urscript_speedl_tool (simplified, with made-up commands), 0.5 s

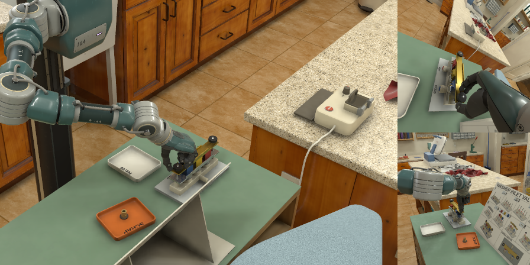R -2 1084 1311, -1 100 0, 88 0 48, 28, tips 15 25 125, 24 68 125, 6 69 125, -10 42 61, -22 39 55. Base. Camera 2045, 3 59 80, 100 -5 0

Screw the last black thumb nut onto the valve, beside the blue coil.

speedl(in_tool([-0.001, -0.001, 0.001, 0.00, 0.01, -0.81]), a=5)
rq_move(240)
set_thumb([0.001, 0.016, -0.003])
set_index([0.000, -0.008, -0.001])
set_middle([0.000, -0.008, -0.001])
set_ring([0.000, 0.000, -0.002])
set_little([0.000, 0.000, -0.002])
set_base([0.000, 0.000, 0.000])
